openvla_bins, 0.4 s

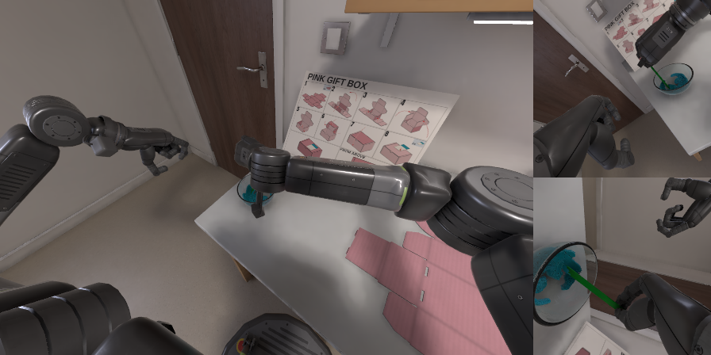R -20 -66 535, 37 -20 91, -91 -26 32, 0, tips 15 40 123, 22 51 125, 7 50 125, -10 43 56, -22 42 51. L -252 -34 489, 11 63 77, -62 65 -44, 22, tips 16 -21 107, 16 -73 108, 6 -44 74, -10 -40 66, -22 -39 59. Base. Head 24 38. Camera 1270, -6 -68 -73

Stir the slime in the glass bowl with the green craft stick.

130 141 115 128 128 128 0 128 128 128 128 128 128 128 128 128 128 128 128 128 128 128 128 128 128 128 128 128 58 128 128 128 128 128 128 128 128 128 128 128 128 128 128 128 128 128 128 128 128
